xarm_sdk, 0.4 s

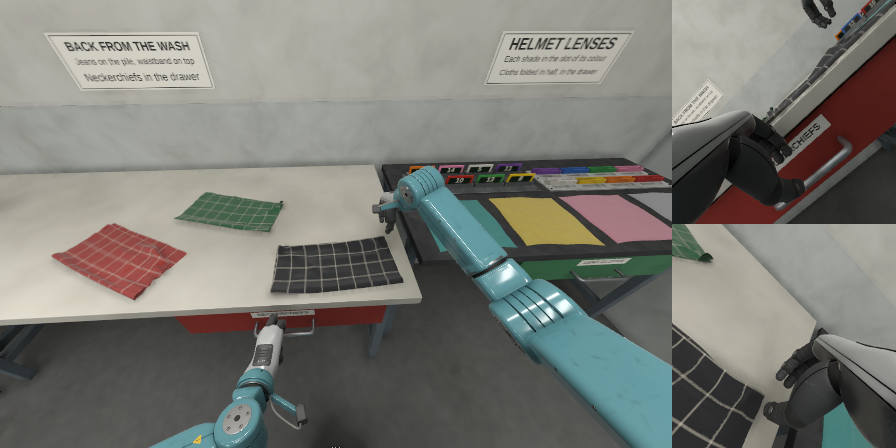R 654 -145 913, 0 1 -100, 100 9 0, 32, tips 15 24 124, 21 71 125, 4 70 126. L 388 137 775, 49 3 -87, -87 -5 -49, 33, tips 15 -23 124, 21 -71 125, 4 -71 125. Base. Head 0 42. Camera 152 0 1368, 74 0 -67, 0 -100 0
right.set_servo_cartesian([653.9, -144.9, 913.0, 179.9, -0.4, 95.0])
right.set_gripper_position(281)
right.move_thumb(14.7, 23.7, 124.2)
right.move_index(20.9, 70.5, 125.2)
right.move_middle(3.9, 70.2, 125.6)
left.set_servo_cartesian([388.1, 137.3, 774.6, -150.7, 0.0, -86.9])
left.set_gripper_position(294)
left.move_thumb(14.5, -22.8, 124.2)
left.move_index(21.1, -71.1, 125.3)
left.move_middle(4.5, -70.7, 125.0)
base.move(0.0, 0.0, 0.0)
head.move(0.0, 42.1)

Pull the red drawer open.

right.set_servo_cartesian([653.9, -144.9, 913.2, 179.9, -0.4, 95.0])
right.set_gripper_position(280)
right.move_thumb(14.9, 24.2, 124.3)
right.move_index(20.8, 69.8, 125.2)
right.move_middle(3.9, 69.6, 125.6)
left.set_servo_cartesian([397.9, 137.7, 758.7, -150.1, 0.0, -86.8])
left.set_gripper_position(295)
left.move_thumb(14.7, -22.6, 124.2)
left.move_index(21.1, -70.7, 125.2)
left.move_middle(4.5, -70.3, 124.9)
head.move(0.0, 42.3)
